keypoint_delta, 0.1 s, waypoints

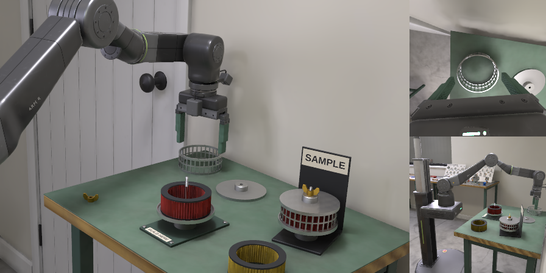R 12 514 1491, 0 100 -1, 83 0 -56, 110. Base. Camera 577, 1 32 95, 100 -4 0

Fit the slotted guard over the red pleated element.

R499501498502499501501499501 B499500500
